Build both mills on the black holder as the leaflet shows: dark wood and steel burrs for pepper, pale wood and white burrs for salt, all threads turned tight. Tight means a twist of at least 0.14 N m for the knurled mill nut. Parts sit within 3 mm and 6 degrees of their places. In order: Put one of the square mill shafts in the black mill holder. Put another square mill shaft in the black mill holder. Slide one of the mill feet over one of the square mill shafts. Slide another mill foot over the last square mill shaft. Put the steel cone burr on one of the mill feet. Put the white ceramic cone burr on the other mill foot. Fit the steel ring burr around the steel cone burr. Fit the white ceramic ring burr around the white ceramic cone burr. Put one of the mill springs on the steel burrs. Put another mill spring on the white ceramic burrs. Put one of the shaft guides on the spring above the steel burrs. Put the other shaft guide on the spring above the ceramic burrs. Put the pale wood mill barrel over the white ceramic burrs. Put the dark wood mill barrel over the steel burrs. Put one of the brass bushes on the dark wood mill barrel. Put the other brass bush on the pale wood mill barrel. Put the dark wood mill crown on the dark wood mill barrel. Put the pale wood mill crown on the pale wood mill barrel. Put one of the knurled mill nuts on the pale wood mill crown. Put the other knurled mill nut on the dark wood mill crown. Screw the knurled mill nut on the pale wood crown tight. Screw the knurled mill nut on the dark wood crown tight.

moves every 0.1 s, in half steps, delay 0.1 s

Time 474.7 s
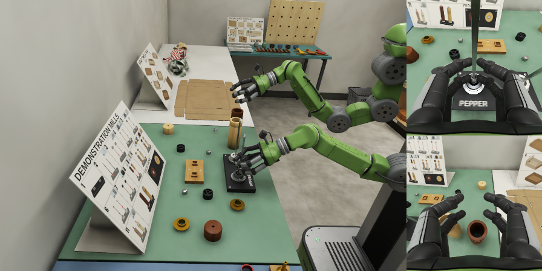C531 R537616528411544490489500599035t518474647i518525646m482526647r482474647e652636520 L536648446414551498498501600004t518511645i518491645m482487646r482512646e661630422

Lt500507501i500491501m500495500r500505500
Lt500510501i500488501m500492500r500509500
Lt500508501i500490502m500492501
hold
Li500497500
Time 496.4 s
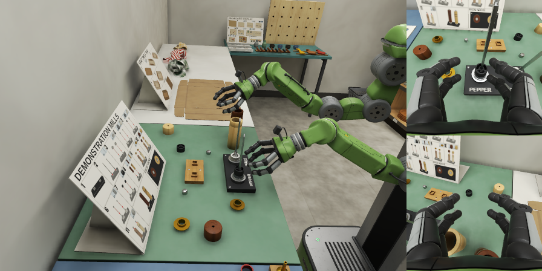C531 R519623515420552471465498594051t518467647i518534646m482534647r482466647e640625521 L546638439415552499499500600051t518534646i518467647m482466646r482534646e669630419

R424554444505464489500 L492452402501504506500
R430558447505466489500 L492454402501502506500
R437556452505470491500 L492454402499502506500
R452546463503476494500 L492454402499504506500
R469530473502484496500 L492452402
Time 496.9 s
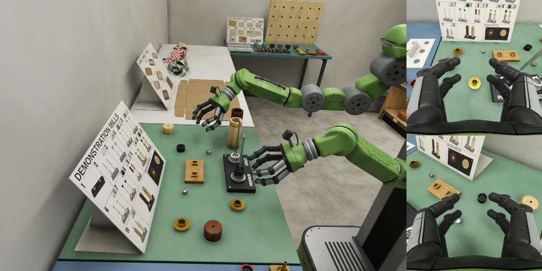C531 R500639501437560451438500579051t518467647i518534646m482534647r482466647e618612522 L543626413412547502503500600051t518534646i518467647m482466646r482534646e669628414

R486514485502492498500 L492454406500502504500
L493458414501502506500
L495468434500502504500
L497478456498502502500
L500488478
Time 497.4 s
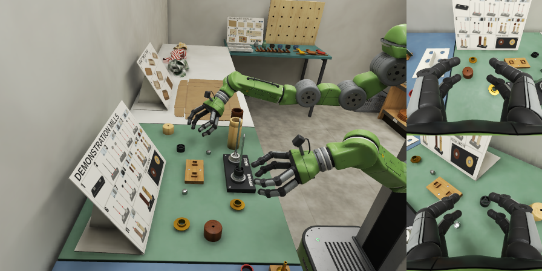C531 R497641498441562448434500575051t518467647i518534646m482534647r482466647e611607521 L540616392411544505506500600051t518534646i518467647m482466646r482534646e663624408

L501496492
hold
hold
hold
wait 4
B504500500
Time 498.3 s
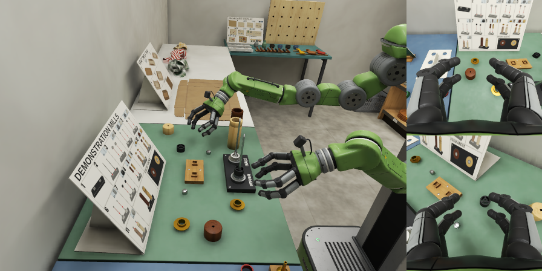C531 R497642498441562448434500575051t518467647i518534646m482534647r482466647e611607521 L540615390410544505506500600051t518534646i518467647m482466646r482534646e662623407

B513500500
B525500500
B533500500
B532500500
B523500500
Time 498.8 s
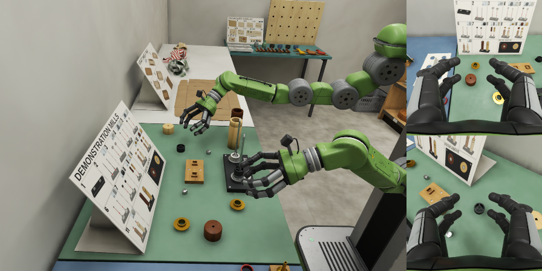C531 R487641498441562449434500575051t518467647i518534646m482534647r482466647e602607521 L530615390410544505506500600051t518534646i518467647m482466646r482534646e653623407

L510494501500500502500
hold
hold
hold
hold
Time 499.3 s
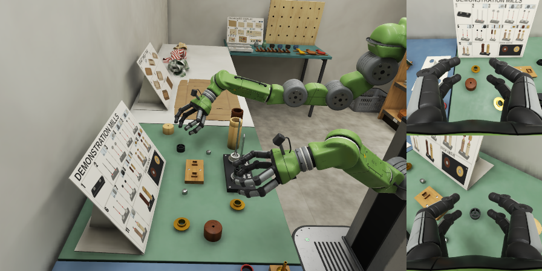C531 R484640498440561448434499575051t518467647i518534646m482534647r482466647e597607521 L528614390410543505506500600051t518534646i518467647m482466646r482534646e649623407

hold
hold
hold
hold
hold
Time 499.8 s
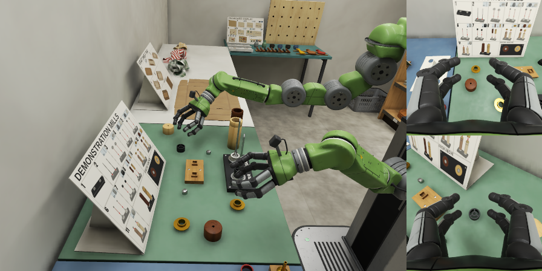C531 R483642498441562448434500575051t518467647i518534646m482534647r482466647e597607521 L526616390410544505506500600051t518534646i518467647m482466646r482534646e648623407

R502510500
R500526500
R502540498
R504542498
R506538499
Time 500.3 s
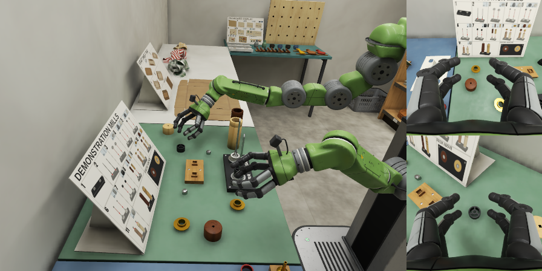C531 R483648498441562448434500575051t518467647i518534646m482534647r482466647e597608521 L526616390410544505506500600051t518534646i518467647m482466646r482534646e648623407

R504526500
R502514500
hold
hold
hold
R500510496
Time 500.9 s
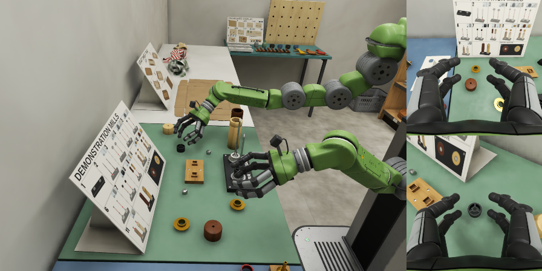C531 R483653498441562448434500575051t518467647i518534646m482534647r482466647e597610521 L526616390410544505506500600051t518534646i518467647m482466646r482534646e648623407

R497522492
R493528491
R491526489t500503500i500498500m500497500r500503500
R491524489t500509500i500492500m500491500r500509500
R493520491t500512500i500488500m500487500r500512500
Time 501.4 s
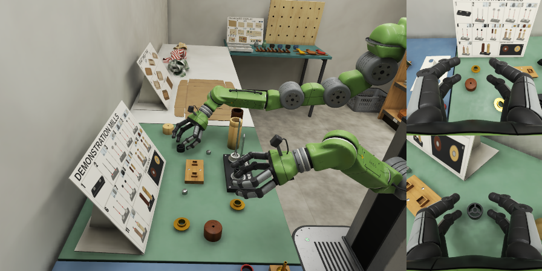C531 R481658496441562448434500575051t518467647i518534646m482533647r482467647e595609520 L526616390410544505506500600051t518534646i518467647m482466646r482534646e648623407

R497510494t500505500i500489500m500493500r500511500
Rt500505500i500495500m500494500r500506500
Rt500501500i500499500m500497499r500503499
Rt500505498i500496498m500491497r500507497
Rr500508497
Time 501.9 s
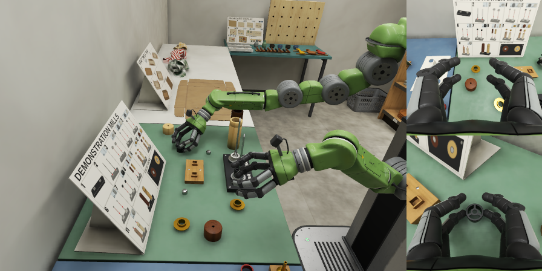C531 R480661495441562448434500575028t518479647i518522646m482525647r482476647e593608520 L526615390410544505506500600051t518534646i518467647m482466646r482534646e648623407

Rt500503499i500496499
R504494500
R508478499498502500500
R514456497498506500500
R527432489500516502500e544544481
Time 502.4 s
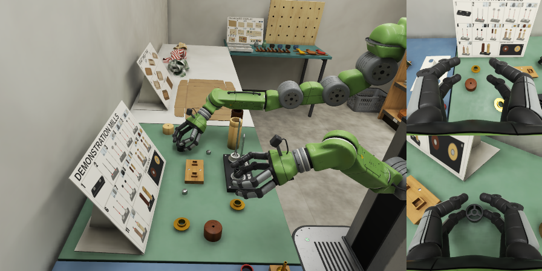C531 R480659495440562449435500576020t518482645i518518645m482524647r482476647e593609519 L526616390410544505506500600051t518534646i518467647m482466646r482534646e648623407

R542414481500526502500
R552406476500534500500
R556400474500538500500
R561404471500538500500
R567410469500538500500
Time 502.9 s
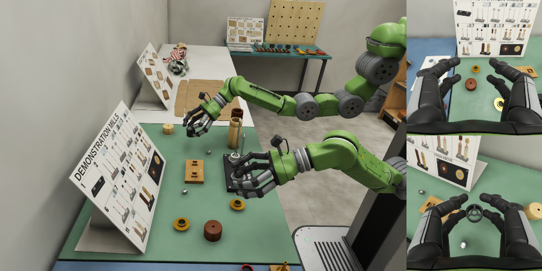C531 R491636490428561467458500591019t518482645i518517645m482524647r482476647e609618513 L526615390410544505506500600051t518534646i518467647m482466646r482534646e648623407

R575418466500538498500
R583422463500538498500
R587430463500538500500
R588436460500538500500
R586440461500536498500
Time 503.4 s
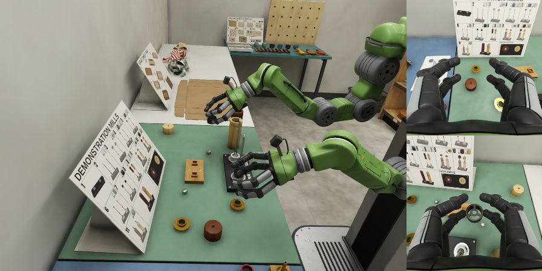C531 R512616482421561492490500600019t518482645i518517645m482524647r482476647e624619503 L526615390410544505506500600051t518534646i518467647m482466646r482534646e648623407

R583442463500534498500
R565454471500528498500
R546468481502520498500
R525482491
R510492497500504500500
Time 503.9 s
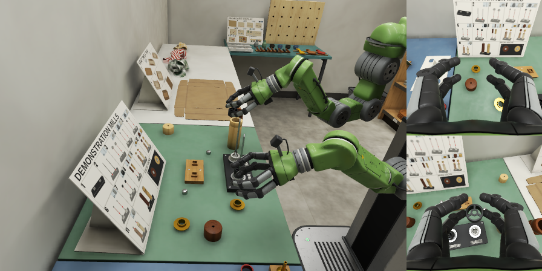C531 R528604475422561511514500599019t518482645i518517645m482524647r482476647e631615494 L526616390410544505506500600051t518534646i518467647m482466646r482534646e648623407

hold
hold
hold
hold
R514500499
R526502497
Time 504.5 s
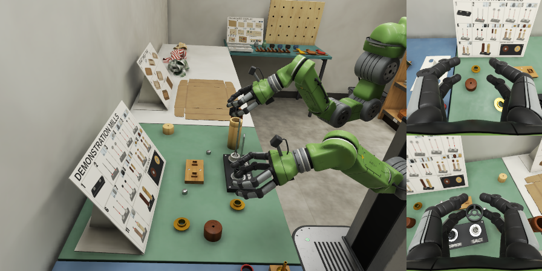C531 R529604474422561512515500599019t518482645i518517645m482524647r482476647e631615494 L526616390410544505506500600051t518534646i518467647m482466646r482534646e648623407

R532502497
R530502497500500502500
R520506498
R508510501
R502512502
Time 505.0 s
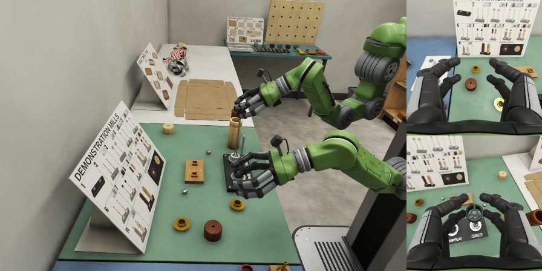C531 R535605473421560512515500599019t518482645i518517645m482524647r482476647e636617494 L526615390410544505506500600051t518534646i518467647m482466646r482534646e648623407

R502514502
R502516502
R502522502
R502534502
R502548502
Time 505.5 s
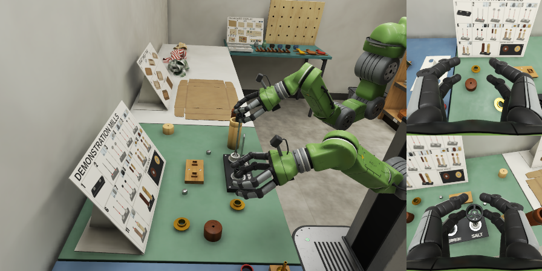C531 R535610473421560512515500599019t518482645i518517645m482524647r482476647e637619495 L526616390410544505506500600051t518534646i518467647m482466646r482534646e648623407

R502558502
R502568502
R502572500
R502574502
R502572502
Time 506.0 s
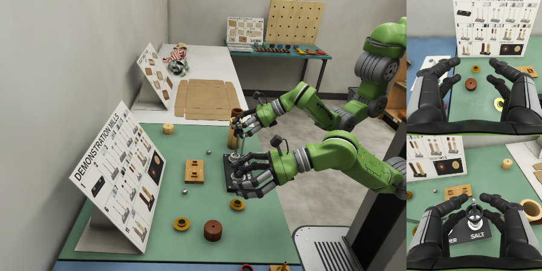C531 R535627473421561512515500599019t518482645i518517645m482524647r482476647e642627498 L526616390410544505506500600051t518534646i518467647m482466646r482534646e648623407

R502570502
R502566502
R502558500
R502542500
R502526502
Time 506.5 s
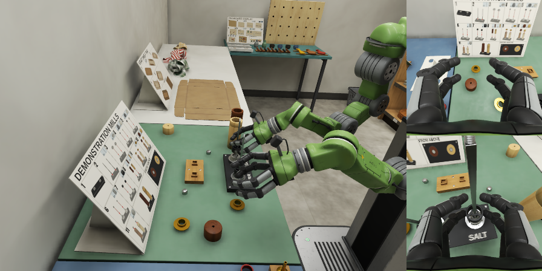C531 R535645473421561512515500599019t518482645i518517645m482524647r482476647e647633501 L526616390410544505506500600051t518534646i518467647m482466646r482534646e648623407

R502516502
R502512500
R502508500t500496501i500504501m500496499r500503499
Rt500489502i500511502m500504500r500496500
Rt500485501i500515501m500509500r500491500
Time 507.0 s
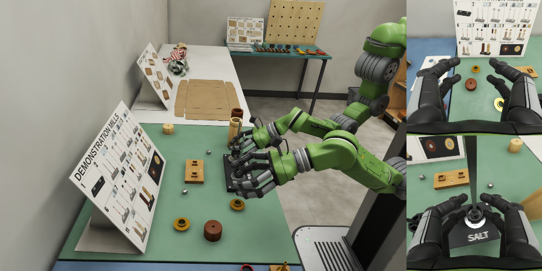C531 R535649473421561512515500599024t518480646i518519645m482524647r482476647e648635501 L526616390410544505506500600051t518534646i518467647m482466646r482534646e648623407

R502498502i500512501m500510500r500490500
Rm500507500r500493500
Rm500503500r500497500
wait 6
R500500502
hold
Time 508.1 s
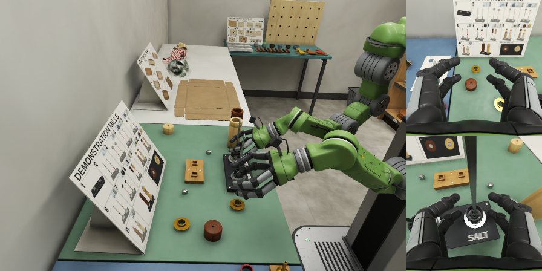C531 R535649473421561512515500599051t518467646i518533647m482534647r482466647e648635502 L526616390410544505506500600051t518534646i518467647m482466646r482534646e648623407

hold
hold
R520486498
R540472496t500497500i500503500m500503500r500497500
R556460496500502500500t500492500i500509500m500508500r500492500
R566448501500504500500t500490500i500510500m500509500r500491500
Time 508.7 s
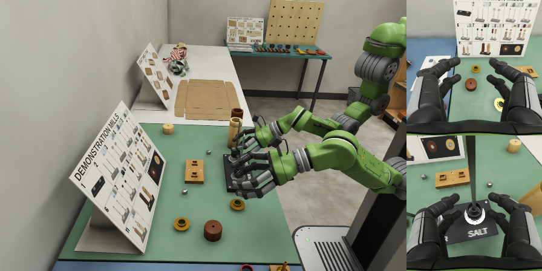C531 R538646473421560512515500599052t518466646i518534647m482534647r482466647e651635502 L526616390410544505506500600051t518534646i518467647m482466646r482534646e648623407

R572436512502510502500t500493500m500507500r500493500
R569426527502516504500
R557424546502522504500
R537430564502524504500
R498454579503526506500
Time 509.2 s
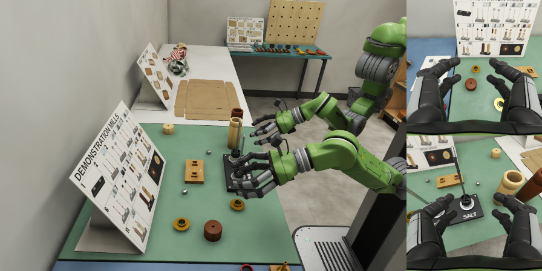C531 R555630478421558520525500597071t518456646i518543647m482543647r482457647e658632505 L526615390410544505506500600051t518534646i518467647m482466646r482534646e648623407

R461480589503526506500
R441498589503522506500
R438506581502518504500
R450506562502514504500
R466502544502510504500
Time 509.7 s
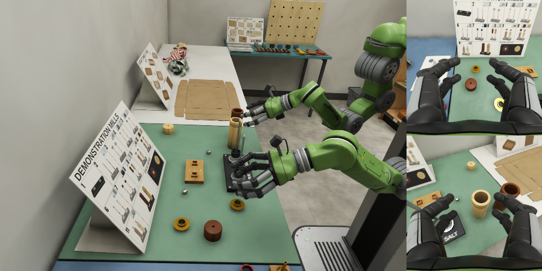C531 R546624500425555537544500590071t518456646i518543647m482543647r482457647e653630505 L526616390410544505506500600051t518534646i518467647m482466646r482534646e648623407

R484500524
R497498508500502502500
hold
hold
R496512504
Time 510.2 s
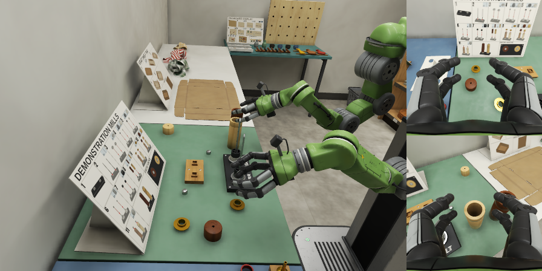C531 R542625505426553541548500588071t518456646i518543647m482543647r482457647e650630505 L526615390410544505506500600051t518534646i518467647m482466646r482534646e648623407

R491524507
R487528509
R487528507t500503500i500497500m500497500r500503500
R489526507t500509500i500492500m500492500r500508500
R493522507t500512500i500488500m500488500r500512500
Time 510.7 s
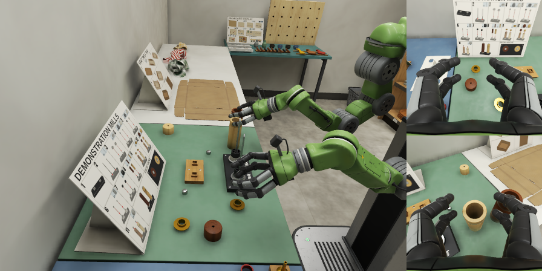C531 R539630507426553541548500588070t518457646i518543647m482543647r482457647e650632505 L526616390410544505506500600051t518534646i518467647m482466646r482534646e648623407

R497512506t500512500i500488500m500488500r500512500
Rt500504499i500494499m500494499r500506499
Rt500510497i500484496m500483496r500517496
Rt500518494i500473490m500470490r500530490
Rt500522492i500469487m500464486r500537486
